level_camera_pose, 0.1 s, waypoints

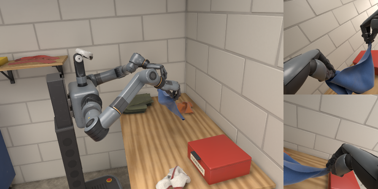R 147 469 1132, 16 90 40, 98 -19 2, 0, tips 14 42 123, 23 47 124, 6 51 126, -13 47 121. L 108 447 1361, 39 90 -21, -89 43 17, 0, tips 14 -40 124, 23 -45 123, 6 -53 126, -13 -48 121. Base. Camera 844, -2 37 93, 100 6 0
R537617533516590540598481502000t500500500i500500500m500500500r500500500 L527612590539590479411543517000t500500500i500500500m500500500r500500500 B500500500

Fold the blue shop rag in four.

R538610533519594528597478507000t509538478i498478488m500486492r500501500 L526617594534591477408538513000t509458476i498520488m500516491
